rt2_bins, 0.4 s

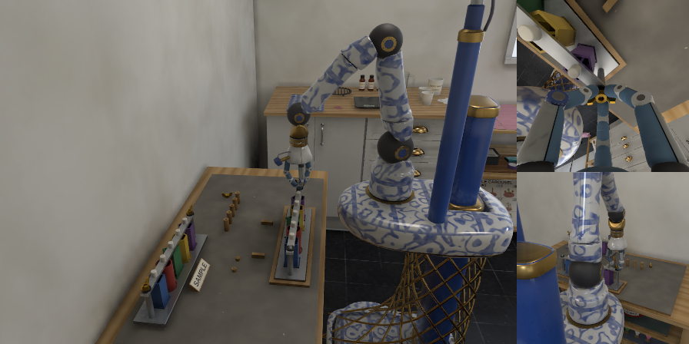R 368 31 1016, 0 -4 -100, 29 -96 3, 15, tips 0 -16 146, 11 5 146, -16 9 147. Base. Camera 271 1263 1681, 17 -88 -45, -98 -17 -4

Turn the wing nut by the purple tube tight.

0 128 128 128 128 128 128 187 128 120 128 137 134 128 121 132 127 128 128 128
